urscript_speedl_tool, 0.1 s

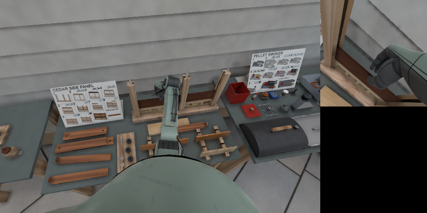R -4 792 645, -2 100 -1, -33 0 94, 22, tips 20 35 149, 27 77 150, 5 76 150, -16 77 146. Base. Head 10 55. Camera 1695, 0 82 58, 100 0 0

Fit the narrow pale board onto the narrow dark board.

speedl(in_tool([-0.080, -0.125, -0.102, 0.00, 0.00, 0.00]), a=5)
rq_move(206)
set_thumb([0.000, 0.000, 0.000])
set_index([0.000, 0.000, 0.000])
set_middle([0.000, 0.000, 0.000])
set_ring([0.000, 0.000, 0.000])
set_base([0.000, 0.000, 0.00])
set_head([0.00, 0.00])
